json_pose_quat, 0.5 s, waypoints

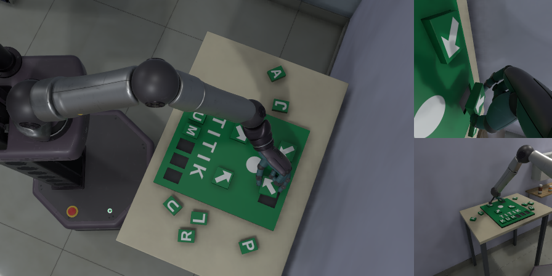R 663 -173 57, -23 -70 -67, 95 -32 0, 31, tips 15 15 124, 16 78 126, 7 45 63, -10 43 56, -22 41 51. Base. Camera 479 -350 1395, 0 23 -97, 100 -2 0
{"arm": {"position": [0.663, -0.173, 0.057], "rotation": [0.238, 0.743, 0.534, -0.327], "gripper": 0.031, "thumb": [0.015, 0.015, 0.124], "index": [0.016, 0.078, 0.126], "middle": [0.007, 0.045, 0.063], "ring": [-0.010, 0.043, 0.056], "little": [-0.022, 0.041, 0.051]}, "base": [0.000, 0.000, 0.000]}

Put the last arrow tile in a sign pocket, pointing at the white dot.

{"arm": {"position": [0.666, -0.200, 0.037], "rotation": [0.226, 0.765, 0.503, -0.334], "gripper": 0.016, "thumb": [0.017, 0.030, 0.122], "index": [0.017, 0.063, 0.123], "middle": [0.007, 0.044, 0.063], "ring": [-0.010, 0.042, 0.056], "little": [-0.021, 0.041, 0.051]}}
